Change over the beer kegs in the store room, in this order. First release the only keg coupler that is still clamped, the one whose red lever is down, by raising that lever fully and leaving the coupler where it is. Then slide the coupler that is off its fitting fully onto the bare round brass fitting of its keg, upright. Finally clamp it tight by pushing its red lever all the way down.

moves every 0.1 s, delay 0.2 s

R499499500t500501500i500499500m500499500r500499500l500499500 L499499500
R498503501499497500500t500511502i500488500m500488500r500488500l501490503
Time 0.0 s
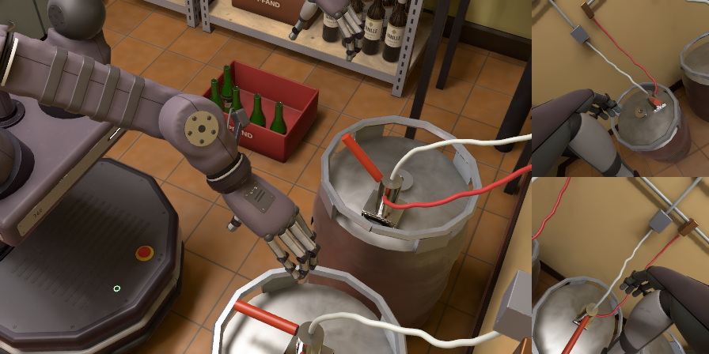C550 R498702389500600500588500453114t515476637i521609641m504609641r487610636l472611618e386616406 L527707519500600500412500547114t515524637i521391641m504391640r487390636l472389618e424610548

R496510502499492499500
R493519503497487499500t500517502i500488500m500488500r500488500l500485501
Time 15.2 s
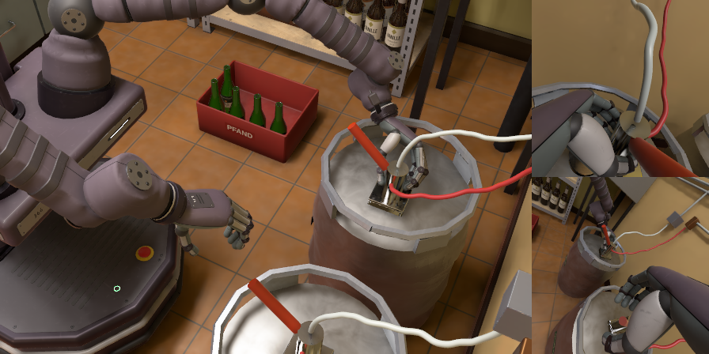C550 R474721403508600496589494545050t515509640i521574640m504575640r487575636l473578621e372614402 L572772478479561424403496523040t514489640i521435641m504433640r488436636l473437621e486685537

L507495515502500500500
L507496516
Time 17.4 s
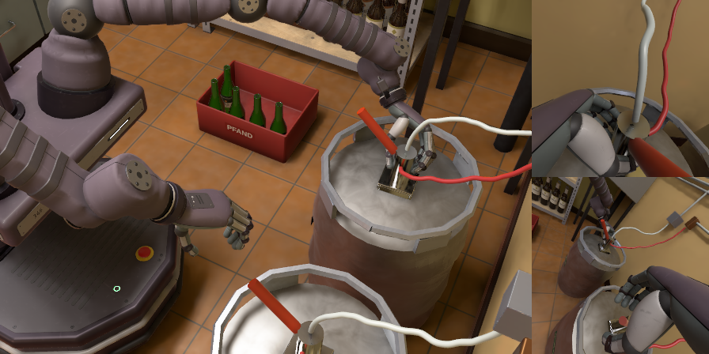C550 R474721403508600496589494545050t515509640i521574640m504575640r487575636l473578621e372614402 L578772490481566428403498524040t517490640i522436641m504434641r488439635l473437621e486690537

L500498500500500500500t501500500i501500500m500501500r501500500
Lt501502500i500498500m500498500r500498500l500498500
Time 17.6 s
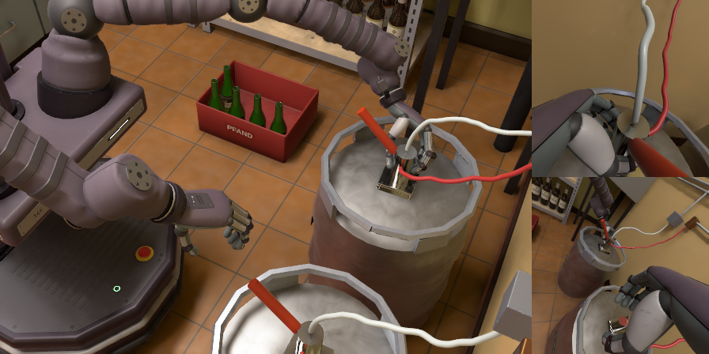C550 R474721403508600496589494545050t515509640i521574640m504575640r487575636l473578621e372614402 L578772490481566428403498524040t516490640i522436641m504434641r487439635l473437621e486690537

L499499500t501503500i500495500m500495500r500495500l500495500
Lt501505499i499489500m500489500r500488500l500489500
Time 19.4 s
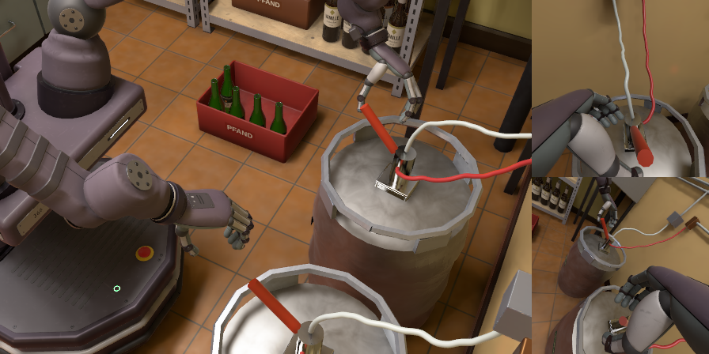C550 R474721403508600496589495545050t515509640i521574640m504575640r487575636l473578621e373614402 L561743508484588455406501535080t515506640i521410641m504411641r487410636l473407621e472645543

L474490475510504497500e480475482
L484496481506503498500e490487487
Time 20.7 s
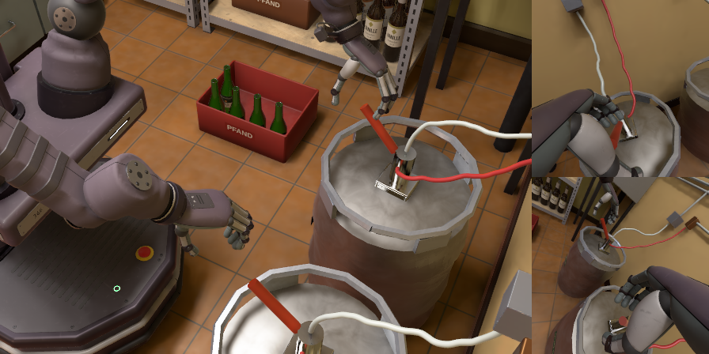C550 R474721403508600496589494545050t515509639i521574640m504575640r487575636l473578621e373614402 L547735502488596473409500542080t515506640i521410641m504411641r487410636l473407621e460628537

L496506512500507500500
L494510515
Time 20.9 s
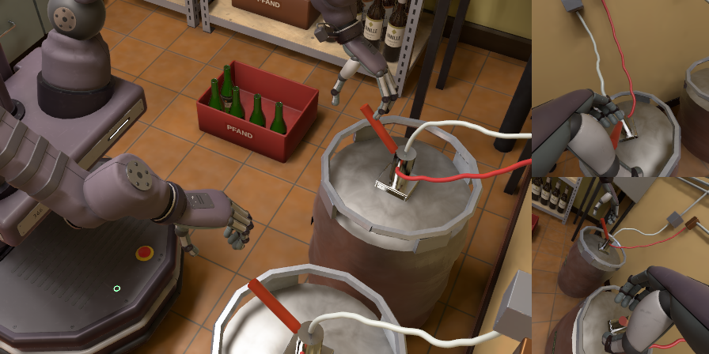C550 R474721403508600496589494545050t515509640i521574640m504575640r487575636l473578621e373614402 L547735502488596473409500542080t515506640i521410641m504411641r487410636l473407621e460628537

L491511512500504500500
L488513510
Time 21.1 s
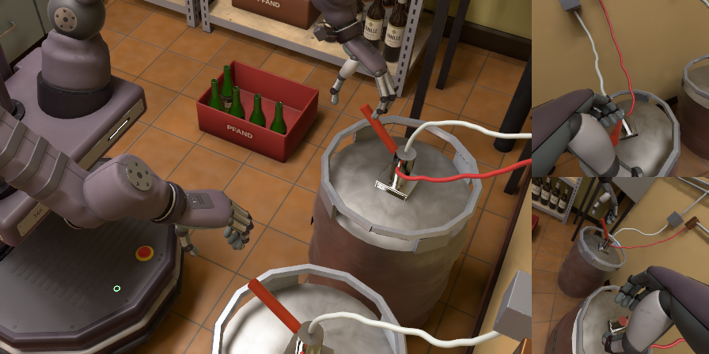C550 R474721403508600496589494545050t515509640i521574640m504575640r487575636l473578621e373614402 L546737504487596474411500546080t515506640i521410641m504411641r487410636l473407621e460629538

L486515510
L484520511
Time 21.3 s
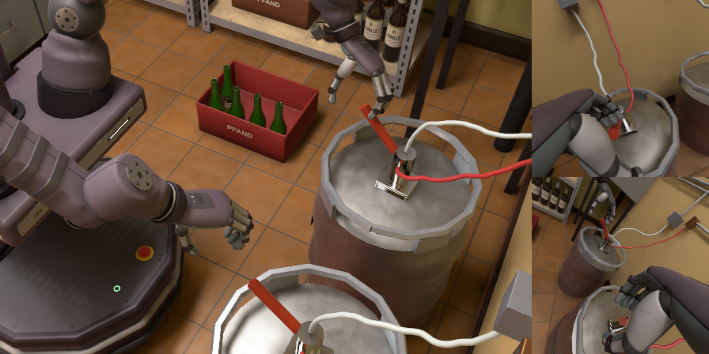C550 R474721403508600496589494545050t515509640i521574640m504575640r487575636l473578621e373614402 L545739506486596474412500548080t515506640i521410641m504410641r487410636l473407621e461630540

L483526513
L483530512m499504500r500503500
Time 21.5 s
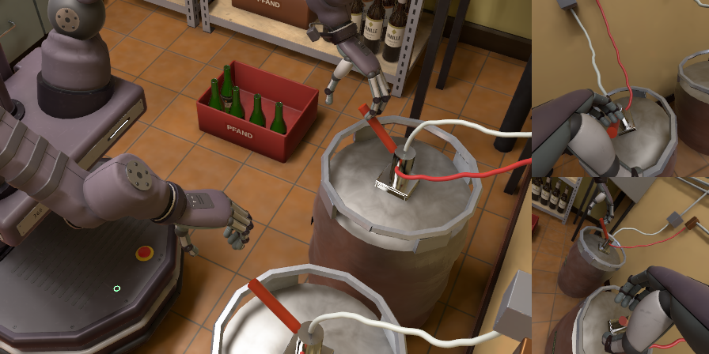C550 R474721403508600496589494545050t515509640i521574640m504575640r487575636l473578621e373614402 L543740507487596474412501548082t515506640i521410641m505407641r487407636l473407621e461630541

L485532511m499505499
L487533509r500503500
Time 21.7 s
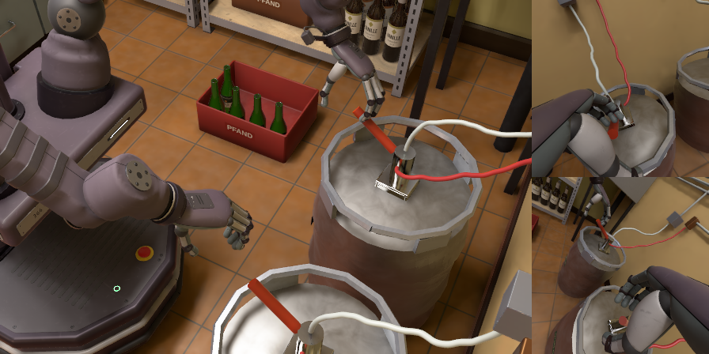C550 R474721403508600496589494545050t515509640i521574640m504575640r487575636l473578621e373614402 L541744509487596474412502548082t515506640i521410641m505407641r487408636l473407621e461631543

L489533508m498506499r500504500
L492532506
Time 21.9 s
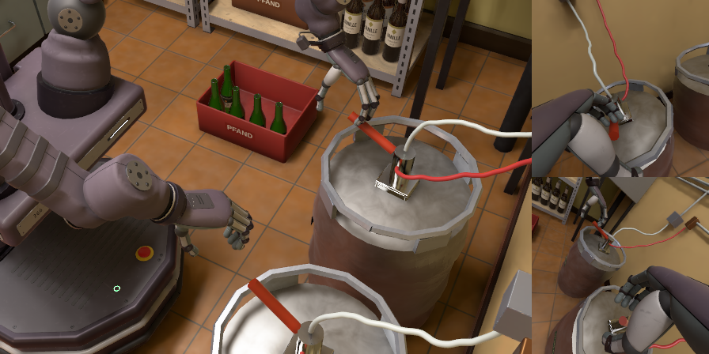C550 R474721403508600496589494545050t515509640i521574640m504575640r487575636l473578621e373614402 L539749510487596474413502548081t515506640i521410641m505408640r487408635l473407621e462632545

L494531505m498505500r500504501
L495528504
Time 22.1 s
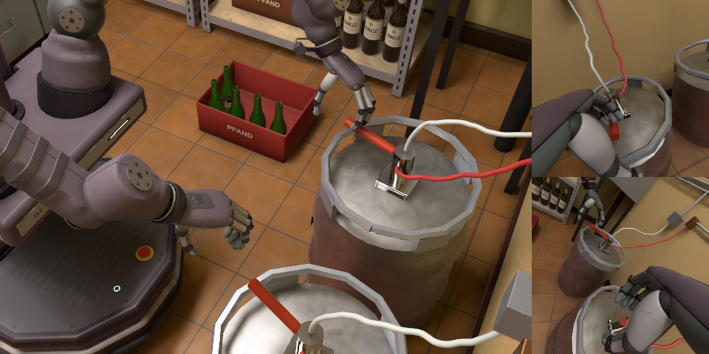C550 R474721403508600496589494545050t515509639i521574640m504575640r487575636l473578621e373614402 L537754511487596474413502548080t515506640i521410641m505410640r487409635l473407621e463634547

L497523503m498503501
L498516502
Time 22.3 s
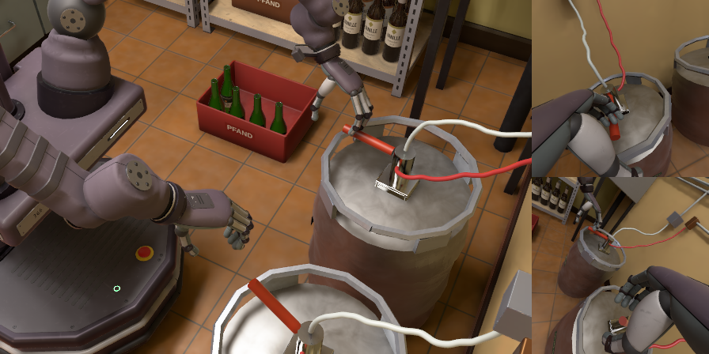C550 R474721403508600496589494545050t515509640i521574640m504575640r487575636l473578621e373614402 L537758511487596474413501549079t515506640i521410641m505412640r487409635l473407621e465637549

L498510501m498501501
Lm498499501
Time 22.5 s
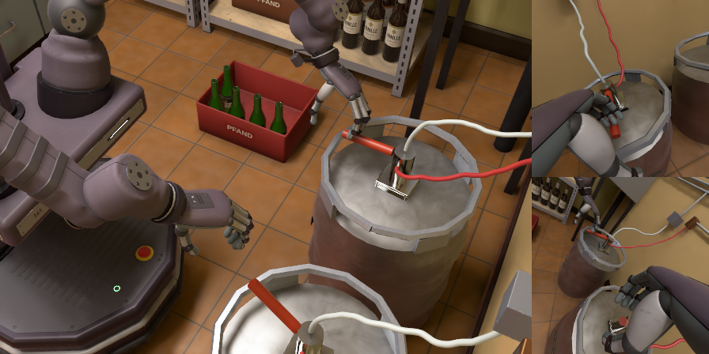C550 R474721403508600496589494545050t515509640i521574640m504575640r487575636l473578621e373614402 L537761512487596474413501548079t515506640i521410641m504413640r487411636l473407621e466639550

Lm498498501
Lm498497502r500500501
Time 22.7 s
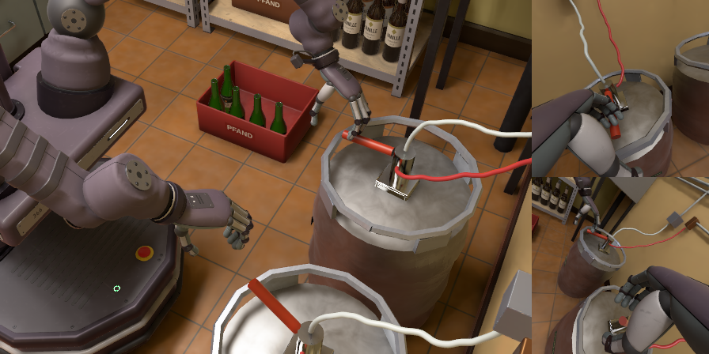C550 R474721403508600496589494545050t515509640i521574640m504575640r487575636l473578621e373614402 L537762511488596474412502548078t515506640i521410641m504414640r487412636l473407621e466640550

Lm498496502r500499501
L498502502m497495502
L498492502
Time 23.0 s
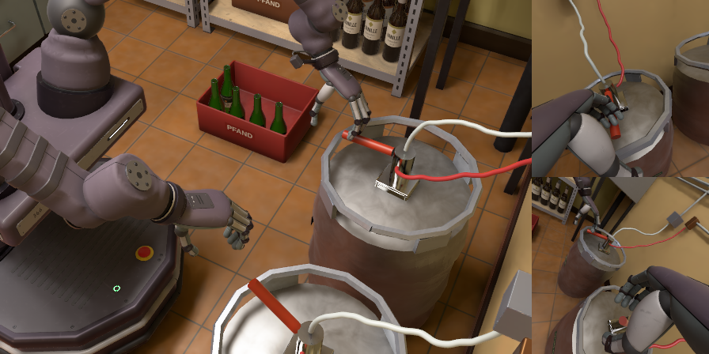C550 R474721403508600496589494545050t515509640i521574640m504575640r487575636l473578621e373614402 L537762511488596474412503548078t515506640i521410641m504414640r487412636l473407621e466640551

L497481502m497494502r500499501
L496468502r500499500
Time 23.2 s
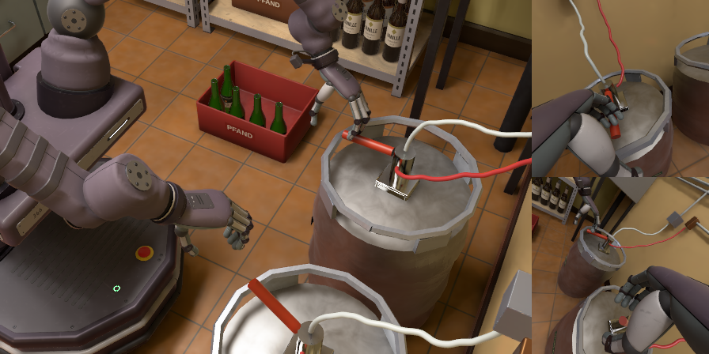C550 R474721403508600496589494545050t515509640i521574640m504575640r487575636l473578621e373614402 L537761512488596474412502548078t515506640i521410641m504414640r487411636l473407621e466640551

L493456503m501499500
L488448508m502502499
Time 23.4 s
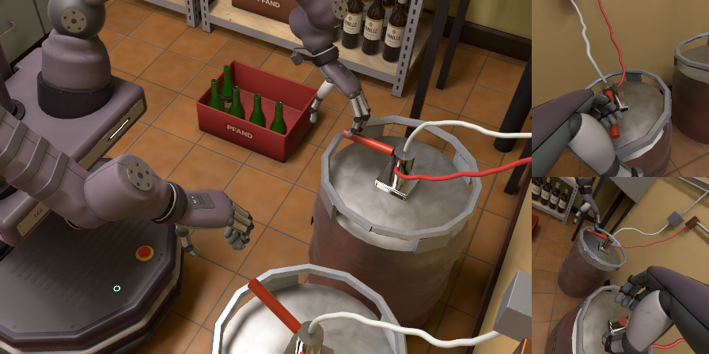C550 R474721403508600496589495545050t515509640i521574640m504575640r487575636l473578621e373614402 L536759512486596474412501548081t515506640i521410641m502409642r487411637l473407621e465639550

L484444511m502502499
L481443512
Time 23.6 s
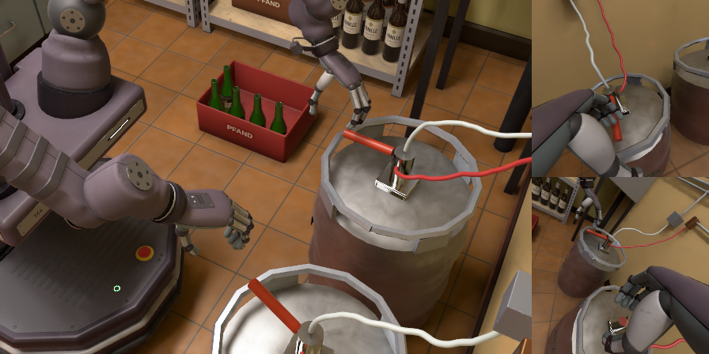C550 R474721403508600496589494545050t515509640i521574640m504575640r487575636l473578621e373614402 L535751513486596474412500548081t515506640i521410641m502409642r487410636l473407621e462634548

L482449511
L485459509
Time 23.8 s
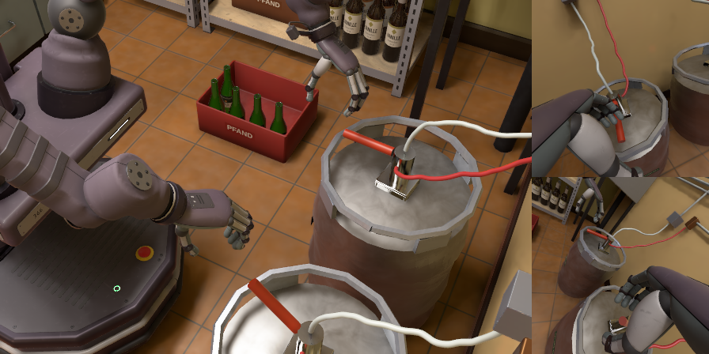C550 R474721403508600496589494545050t515509640i521574640m504575640r487575636l473578621e373614402 L533742515486596474412500548080t515506640i521410641m503410641r487410636l473407621e456628548

L490472506
L494484504
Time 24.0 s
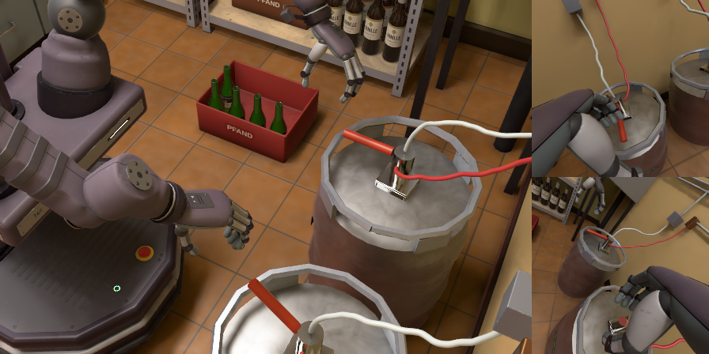C550 R474721403508600496589494545050t515509640i521574640m504575640r487575636l473578621e373614402 L530734516486596474412500548080t515506640i521410641m504410641r487410636l473407621e450623548

hold
hold
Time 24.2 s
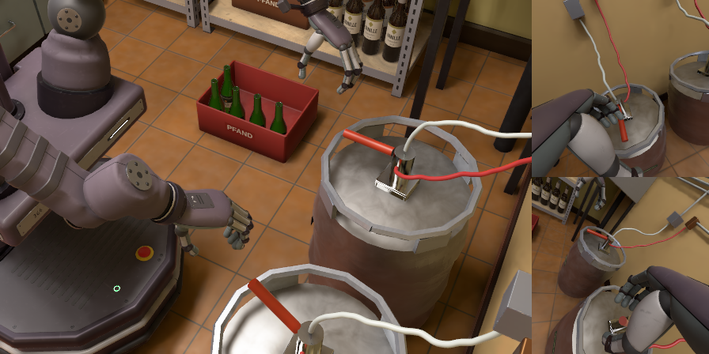C550 R474721403508600496589494545050t515509640i521574640m504575640r487575636l473578621e373614402 L528729517486596474412500548080t515506640i521410641m504410641r487410636l473407621e446620548

L499499500
hold
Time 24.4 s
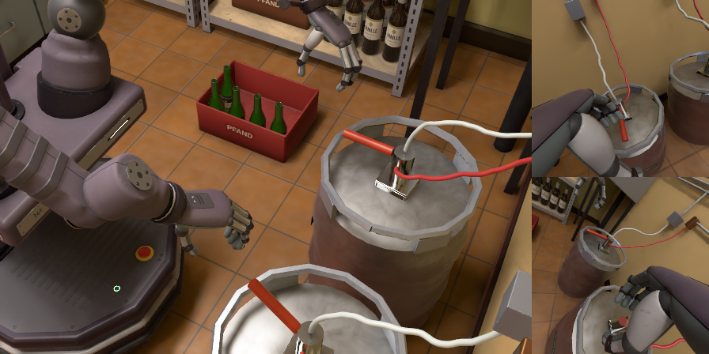C550 R474721403508600496589494545050t515509640i521574640m504575640r487575636l473578621e373614402 L528729518486596474412500548080t515506640i521410641m504410641r487410636l473407621e445619548

hold
hold
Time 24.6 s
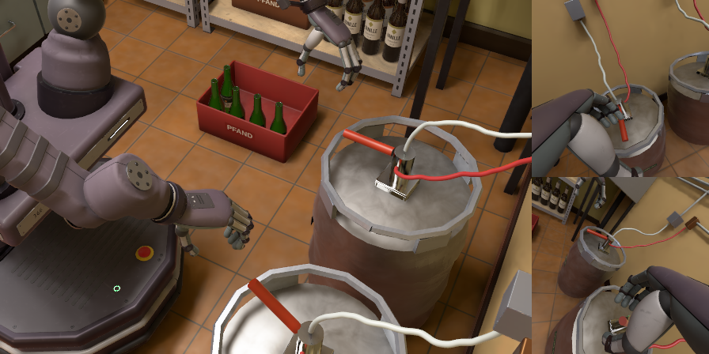C550 R474721403508600496589494545050t515509640i521574640m504575640r487575636l473578621e373614402 L528729518486596474412500548080t515506640i521410641m504410641r487410636l473407621e444619548

hold
hold
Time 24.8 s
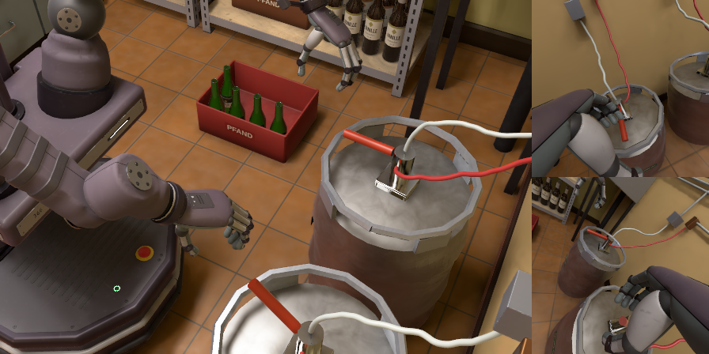C550 R474721403508600496589494545050t515509640i521574640m504575640r487575636l473578621e373614402 L528729518486596474412500548080t515506640i521410641m504410641r487410636l473407621e445619548

hold
hold
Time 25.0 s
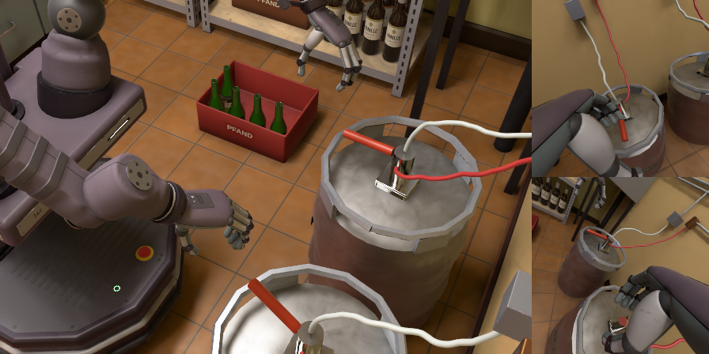C550 R474721403508600496589494545050t515509640i521574640m504575640r487575636l473578621e373614402 L528729518486596474412500548080t515506640i521410641m504410641r487410636l473407621e445619548

hold
hold
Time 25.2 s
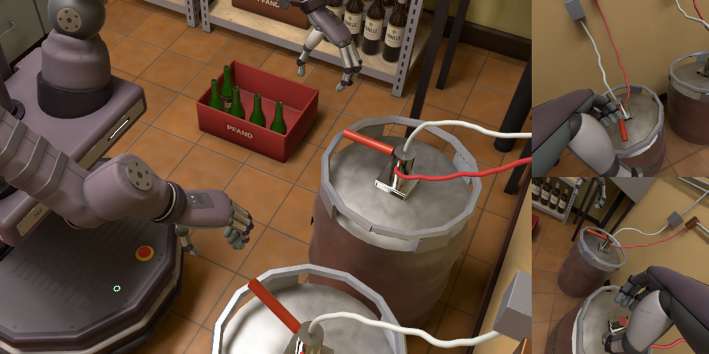C550 R474721403508600496589494545050t515509640i521574640m504575640r487575636l473578621e373614402 L528729518486596474412500548080t515506640i521410641m504410641r487410636l473407621e445619548

done
